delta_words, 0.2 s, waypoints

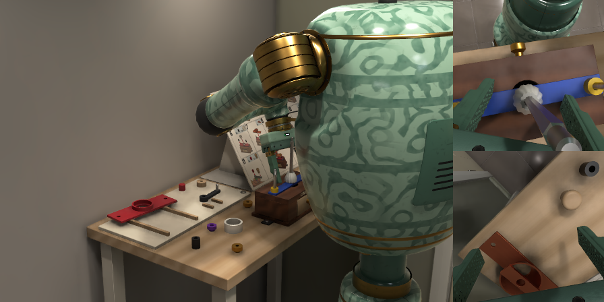R 391 586 1800, 0 100 1, -92 0 -40, 106. L 167 604 1573, 22 91 -36, -85 0 -53, 76. Base. Camera 697, 0 32 95, 100 0 0

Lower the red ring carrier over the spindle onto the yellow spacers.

R right 0 L left 1 up 18 tipaway 0
